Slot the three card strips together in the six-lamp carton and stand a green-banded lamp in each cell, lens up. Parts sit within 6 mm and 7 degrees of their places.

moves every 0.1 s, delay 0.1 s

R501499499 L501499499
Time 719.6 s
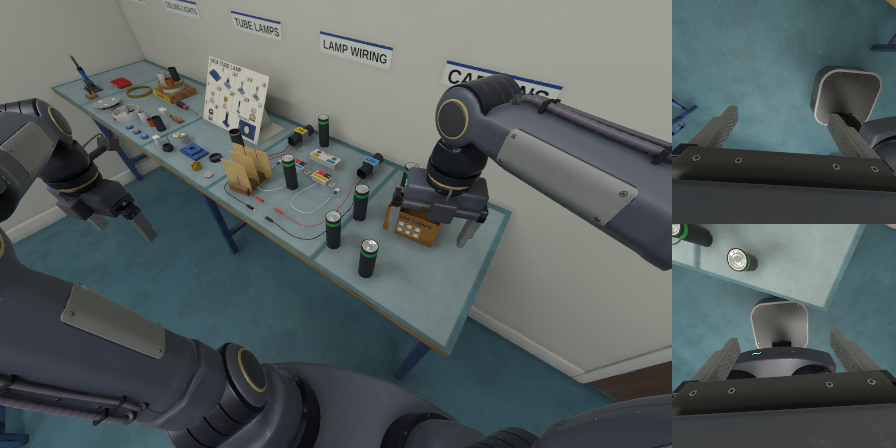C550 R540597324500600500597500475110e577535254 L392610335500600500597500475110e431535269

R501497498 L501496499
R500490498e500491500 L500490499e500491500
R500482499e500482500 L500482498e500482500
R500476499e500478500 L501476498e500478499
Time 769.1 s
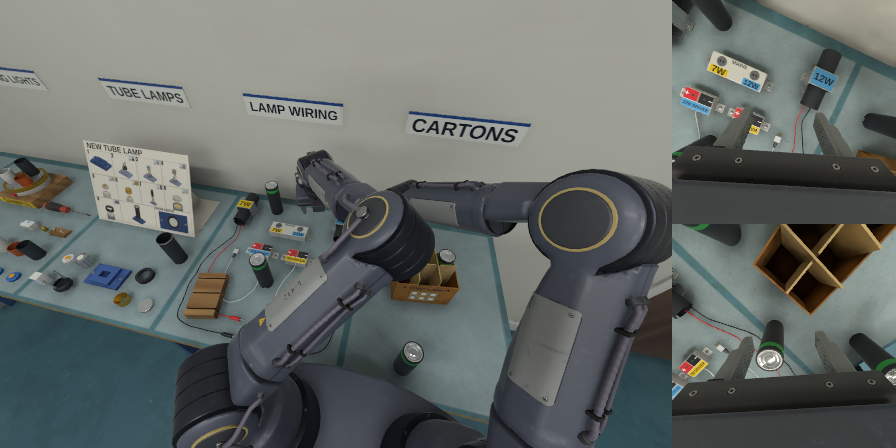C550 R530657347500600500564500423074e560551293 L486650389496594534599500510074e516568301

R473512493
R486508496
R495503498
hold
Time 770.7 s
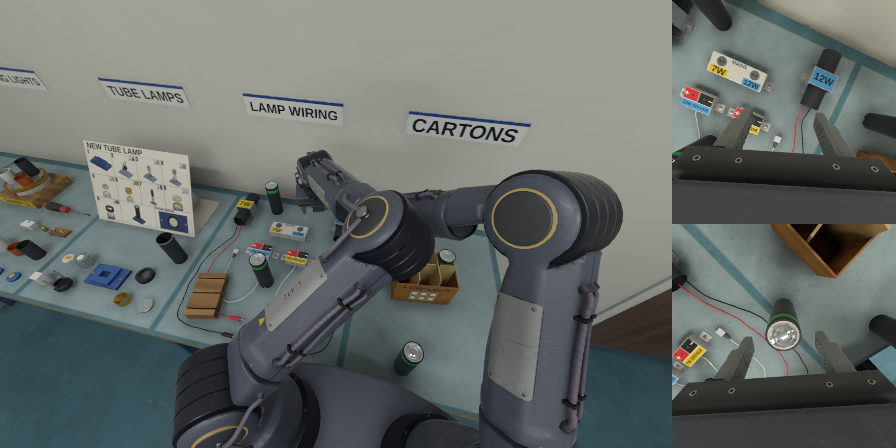C550 R520664344500600500564500424074e555554297 L486650389496594534599500510074e516568301

R499513499
R499508499
R500502499
hold
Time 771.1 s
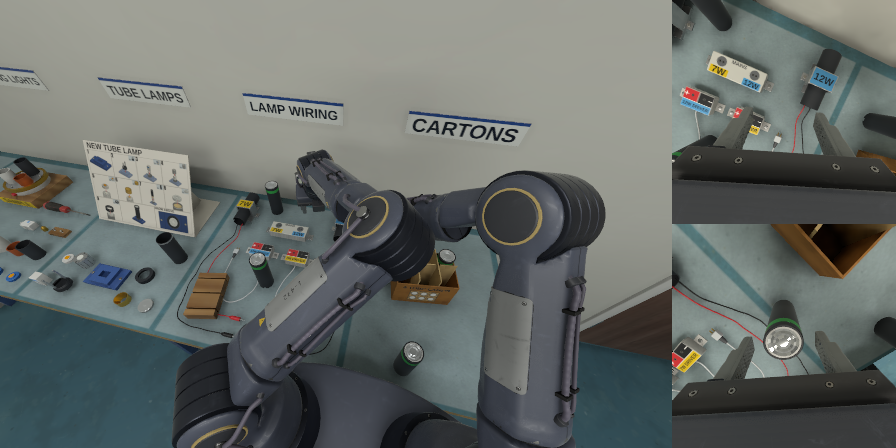C550 R520668344500600500564500423074e554555298 L486650389496594534599500510074e516568301

hold
hold
L500498499
L500494498
L499489497501501500500
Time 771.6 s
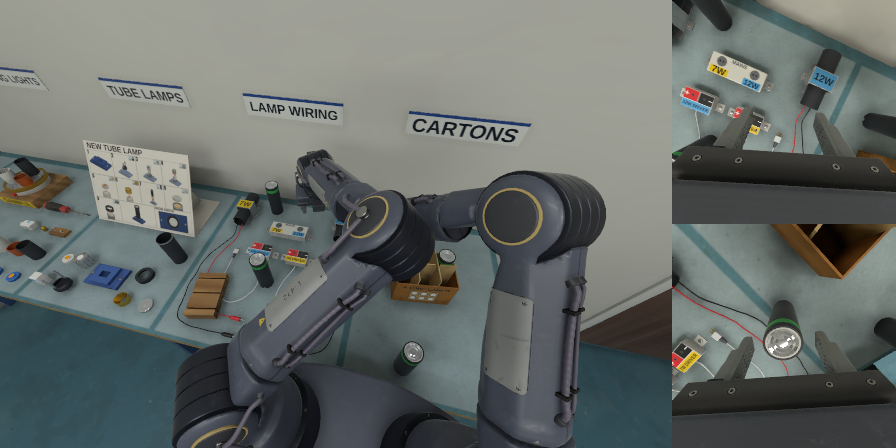C550 R520668344500600500564500423074e554555298 L486649389496594534599500510074e516568301

L499484495e494489494
L498478494501502500500e491484491
L497474492501502500500e490481488
L496470490501502501500e487479486
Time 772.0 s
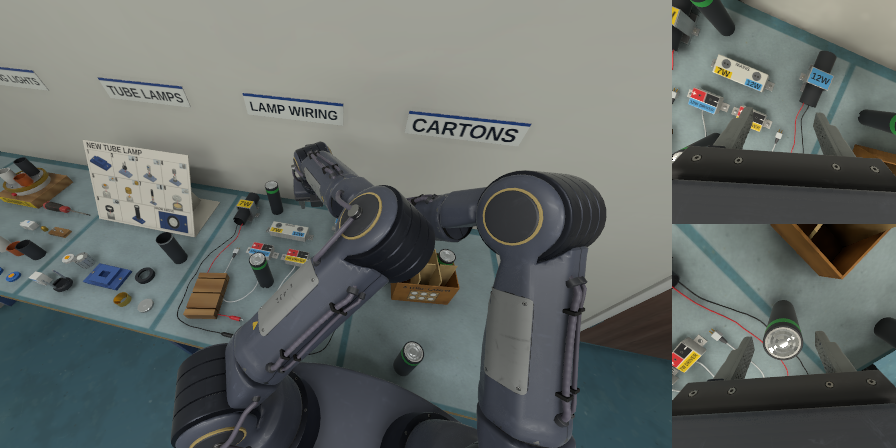C550 R520668344500600500564500423074e554555298 L485640387497593536600500508074e513561296

L495467488501503501500e484477483
L492464485501503500500e480474481
L489464483500503500500e476473480
L486465481500503500500e472473479
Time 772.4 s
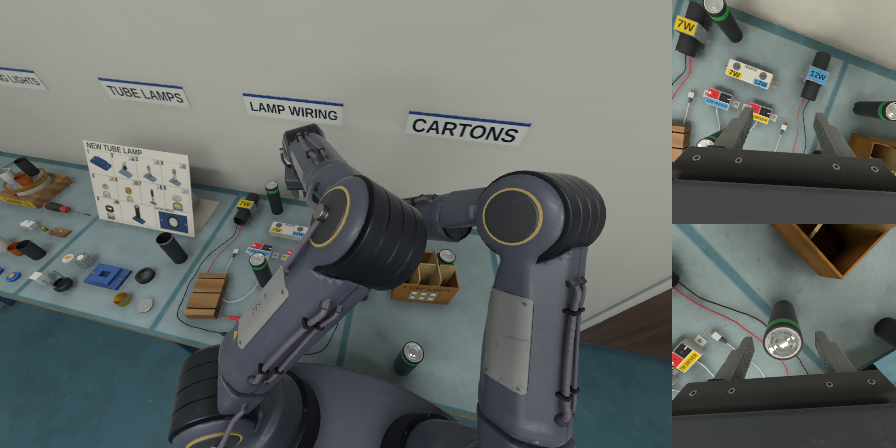C550 R520668344500600500564500423074e555555299 L482625381498593537600500503074e504549287

L483467480500504500500e468474478
L480469477499504500500e463475477
L478473476498504499500e459477478
L475477476498504499500e454479479
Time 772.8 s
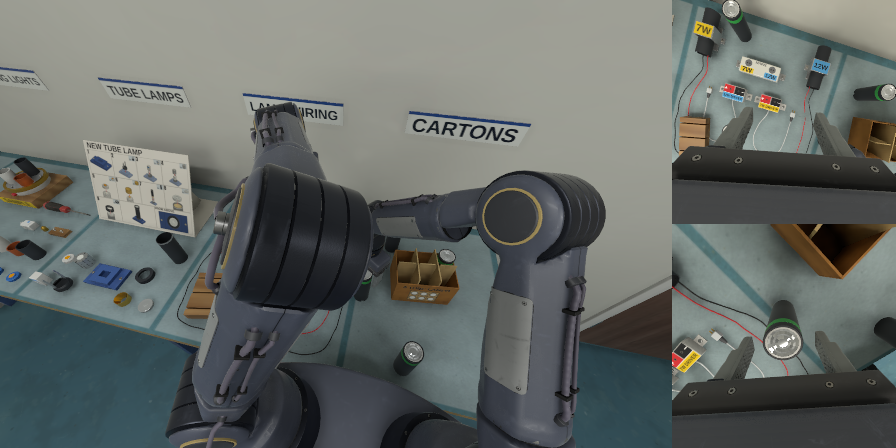C550 R520668344500600500564500423074e555555299 L474612372501593536600500497074e488538276

L473484476497505500500e450482482
L472490476496506500500e447486485
L471496478495506500500e445491488
L470502480495507500500e443496492
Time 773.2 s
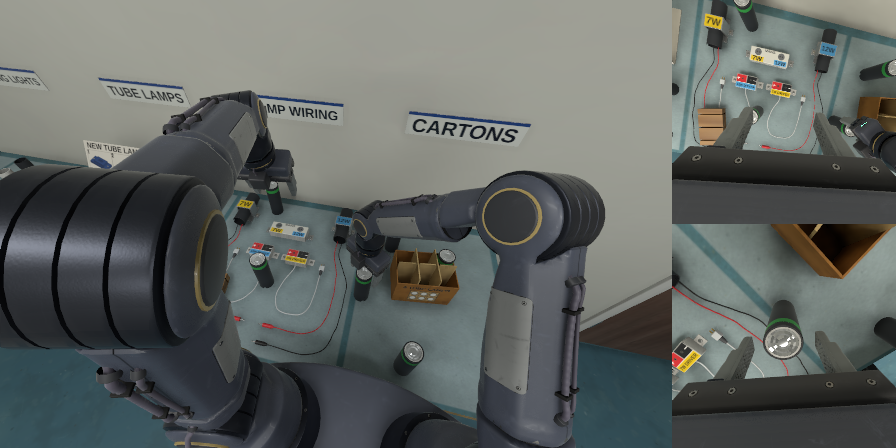C550 R520668344500600500564500423074e555555299 L463607364505595531599499490074e471532270

L470508482495508501500e442500496
L471514486495508501500e444504501
L472520488495509502500e443508507
L474524491495511502500e446512511
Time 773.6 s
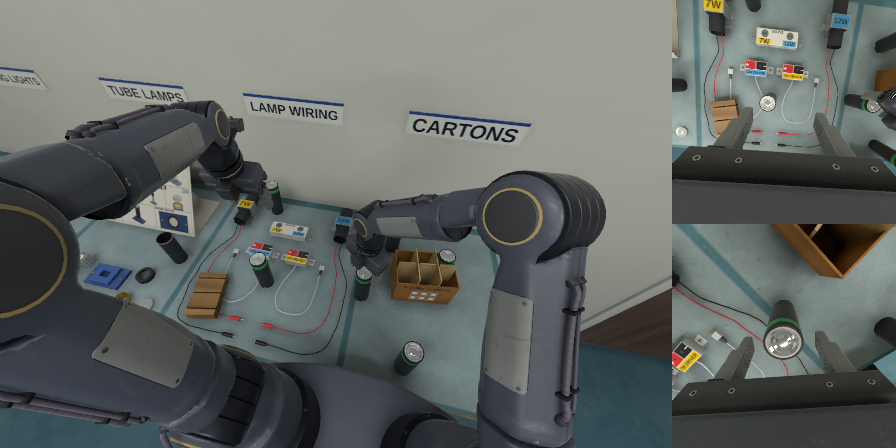C550 R520668344500600500564500423074e555555299 L450612357507597523597498478074e446532268

L478528494495512503500e450516515
L481532496495512503500e453520519
L485534498495513503500e457522522
L490536499495514503500
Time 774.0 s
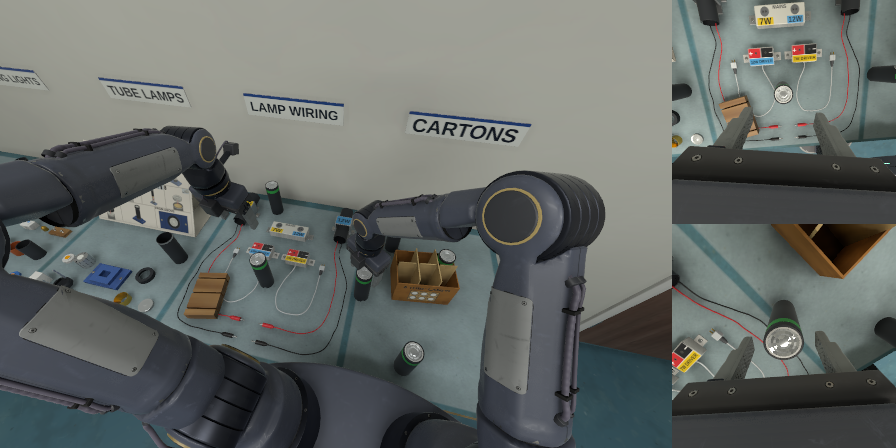C550 R520668344500600500564500423074e555555299 L440628355507599513591499458074e419541276

L495536499496513504500
L498536499496513504500
L501533500497513503500
L503531499497513502500e482524524
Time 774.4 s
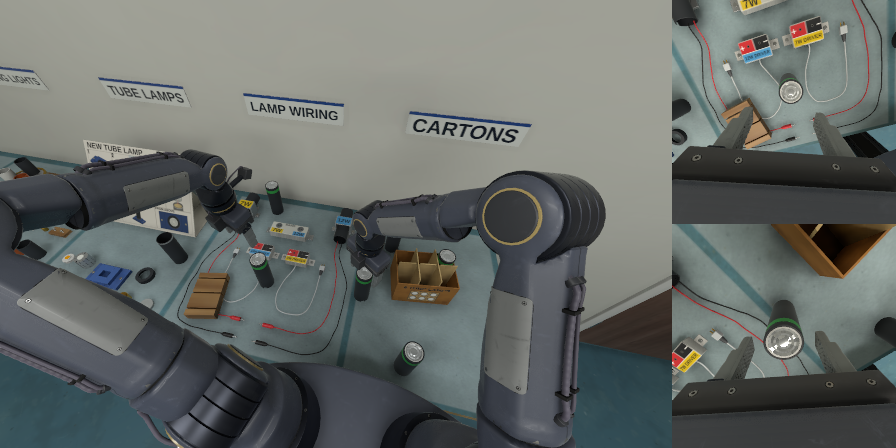C550 R520668344500600500564500423074e555555299 L439644356504600506580500440074e408551288

L505529499497512502500e485523523
L505526499498510503500e489520521
L506522498499509503500e492517518
L506518498499508502500
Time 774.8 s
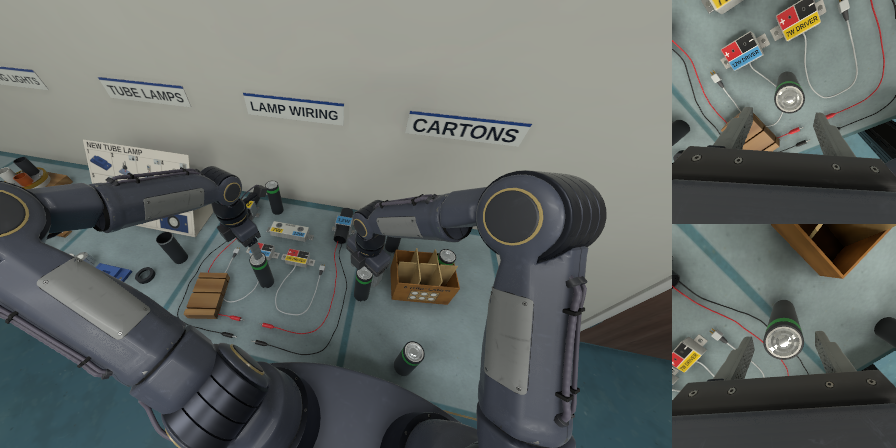C550 R520668344500600500564500423074e555555298 L441656355501600501569500428074e402560296

L505514498499506501500
L504509498499504501500
L503504498
L501501499500501500500
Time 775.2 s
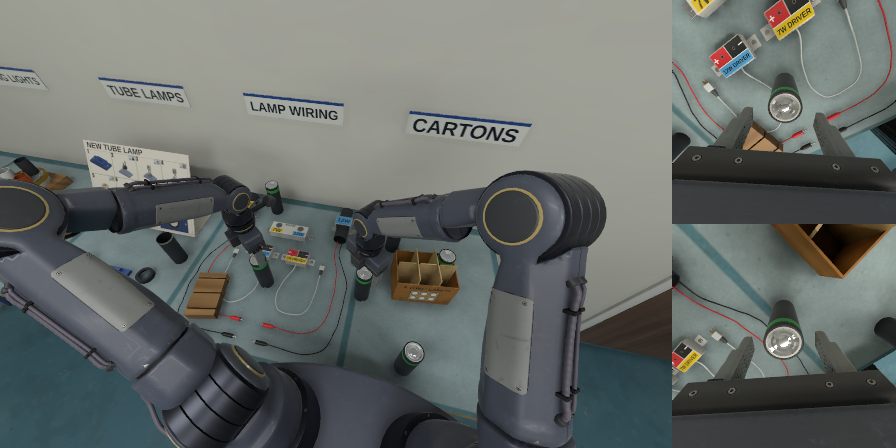C550 R520668344500600500564500423074e555555298 L442660355500600500564500424074e402563300

hold
hold
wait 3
L502498499
hold
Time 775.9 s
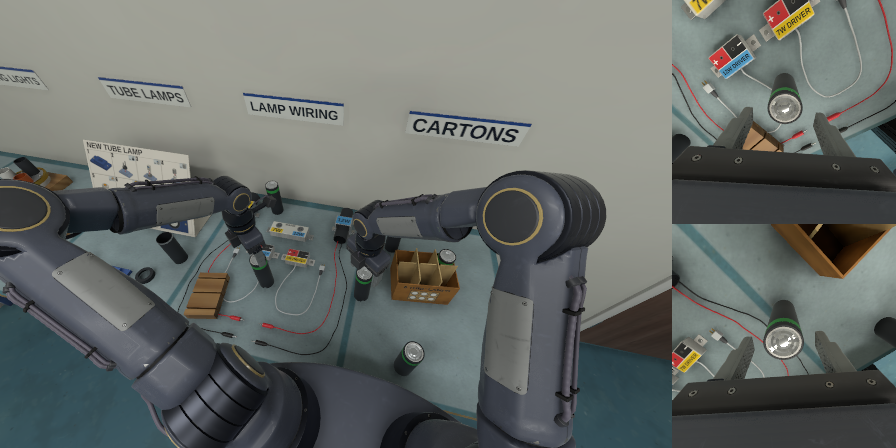C550 R520668344500600500564500423074e555555299 L442661355500600500564500423074e402563300

L502499498
L501499498
hold
L501500499
L501506499
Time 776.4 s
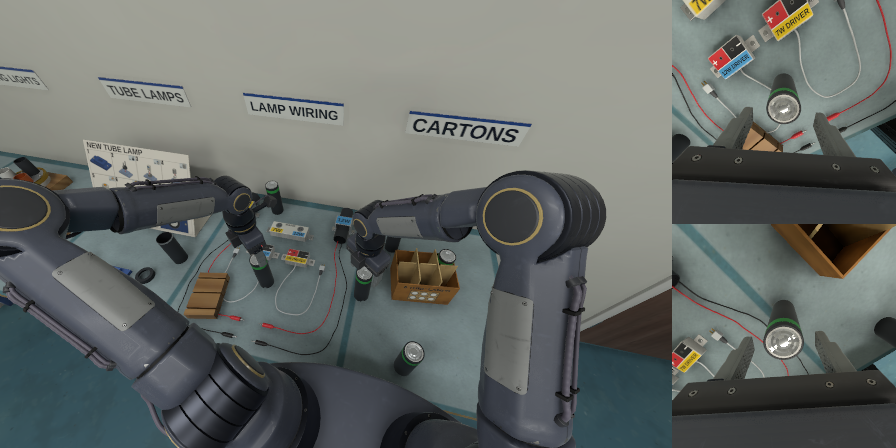C550 R520668344500600500564500423074e555555299 L443660355500600500564500423074e402563301

L500512499
L500515499
L501515499
L501509499
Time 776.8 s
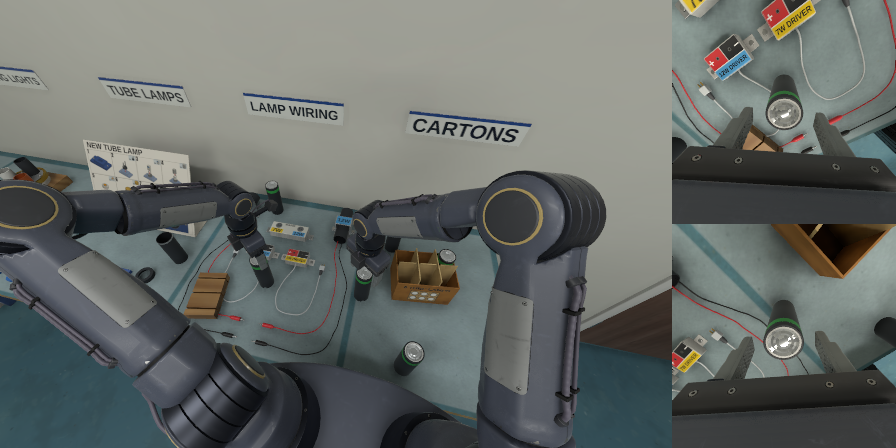C550 R520668344500600500564500423074e555555299 L443666355500600500564500423074e401566304

hold
hold
R500499499500500500493 L501499498500500500493
L501499499
hold
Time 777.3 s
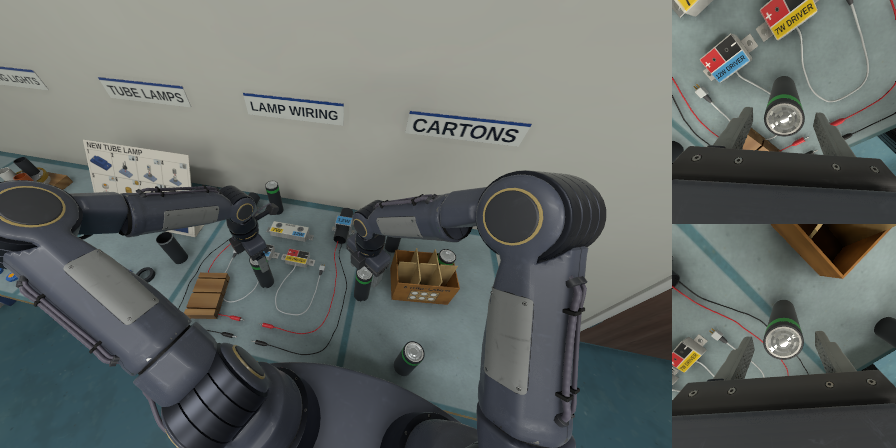C550 R520667344500600500564500423074e555555299 L443668355500600500564500423074e401567304

hold
R501500499500500500493 L501499498501500500493
hold
R501499499501500500493 L500499499500500500493
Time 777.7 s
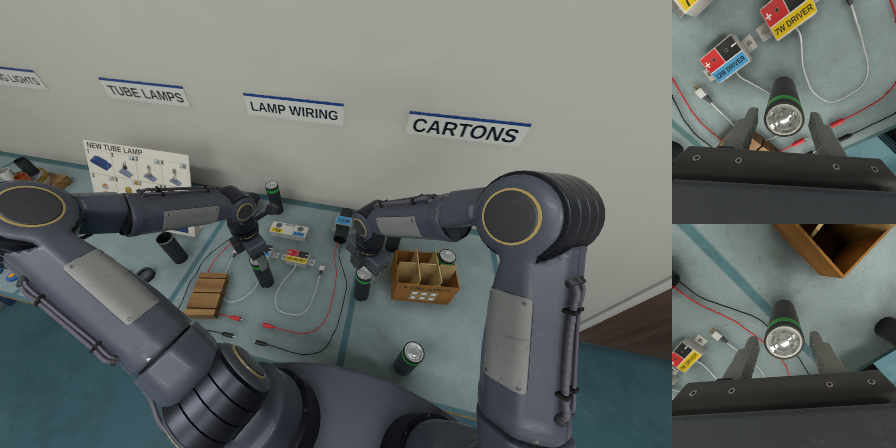C550 R520668344500600500564499423060e555555299 L443668355500600500564500423061e401567304

hold
R501499498500500500493 L501499499500500500493
hold
R501500499500500500493 L501499499500500500493
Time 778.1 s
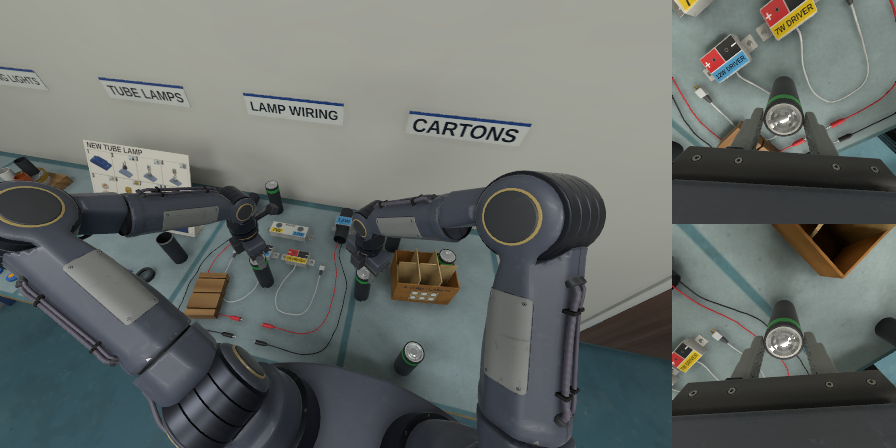C550 R520667344500600500564500423048e555555298 L443668355500600500564500423049e401567304

hold
R501499499
R501492499 L501499499500500500504
R500483499
R499469499
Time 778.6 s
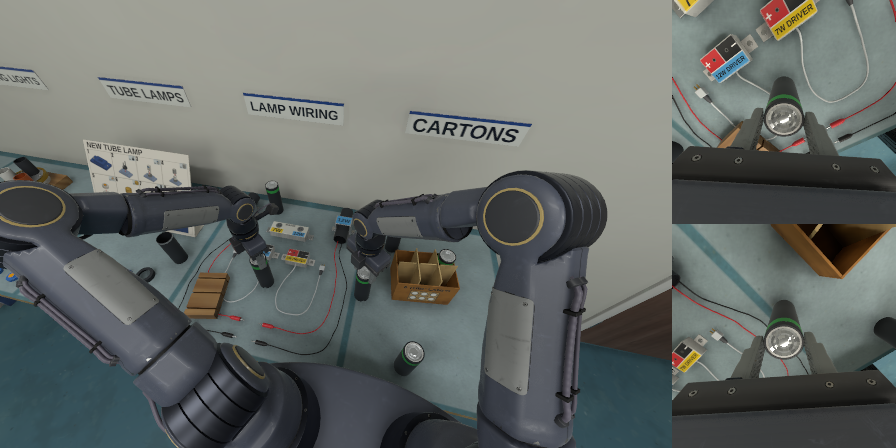C550 R520665344501600500564500423048e555554297 L443668355500600500564500423049e401567304

R500456498
R501450499
R502449499
R507449501
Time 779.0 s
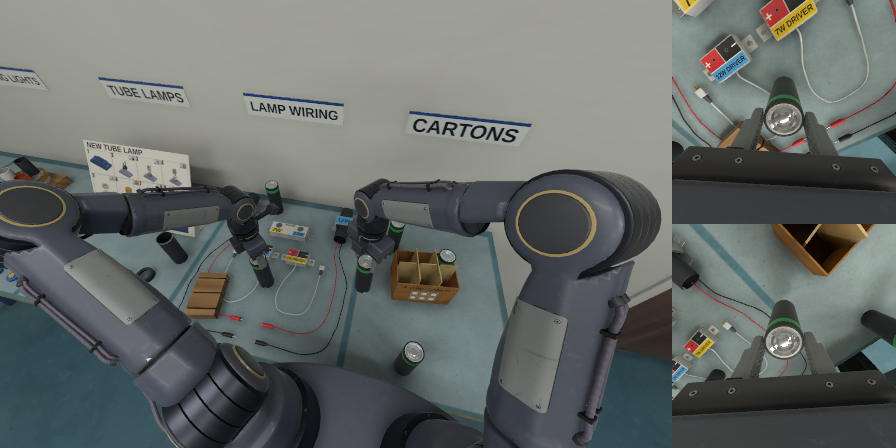C550 R520647344500600500564500423048e559547288 L443668355500600500564500423049e401567304

R515452504
R528463509
R539476513
R546487515
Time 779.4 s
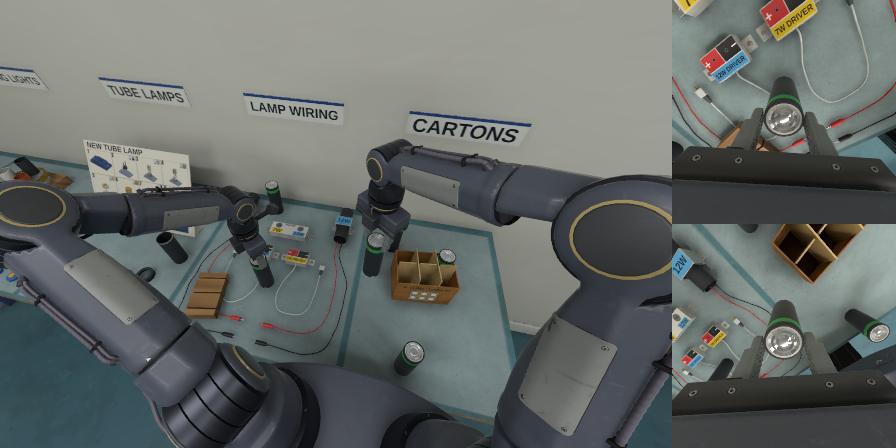C550 R529629347500600500564500424048e565543282 L443668355500600500564500423049e401567304

R549495516
R550499516
R550499516 L500499498
R547499515e518509508
